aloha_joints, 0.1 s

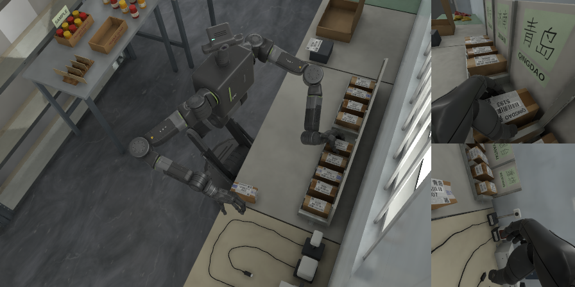R joints 104 112 -117 121 -106 23 145, 372 -482 193, 48 -31 -82, 74 64 20, 69, tips 15 5 124, 21 89 125, 4 89 125, -12 90 121, -27 91 109. L joints 80 9 -114 70 -131 95 4, 581 145 79, 60 10 -79, 15 -99 0, 58, tips 15 -8 125, 21 -81 125, 4 -81 125, -13 -80 122, -28 -88 109. Torso joints 369. Base. Camera 862 -909 1888, -39 34 -86, 79 60 -12
[1.399, 0.152, -1.996, 1.223, -2.293, 1.660, 0.072, 0.61, 0.015, -0.008, 0.125, 0.021, -0.081, 0.125, 0.004, -0.081, 0.125, -0.013, -0.080, 0.122, -0.028, -0.088, 0.109, 1.823, 1.951, -2.049, 2.103, -1.844, 0.401, 2.525, 0.72, 0.015, 0.005, 0.124, 0.021, 0.089, 0.125, 0.004, 0.089, 0.125, -0.012, 0.090, 0.121, -0.027, 0.091, 0.109, 0.369, 0.000, 0.000, 0.000]

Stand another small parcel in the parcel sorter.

[1.401, 0.150, -1.994, 1.222, -2.291, 1.662, 0.070, 0.71, 0.015, -0.005, 0.125, 0.021, -0.087, 0.125, 0.004, -0.087, 0.125, -0.013, -0.088, 0.122, -0.027, -0.088, 0.109, 1.822, 1.951, -2.049, 2.103, -1.844, 0.401, 2.524, 0.72, 0.015, 0.004, 0.124, 0.021, 0.089, 0.125, 0.004, 0.088, 0.125, -0.012, 0.090, 0.121, -0.028, 0.091, 0.109, 0.369, 0.000, 0.000, 0.000]
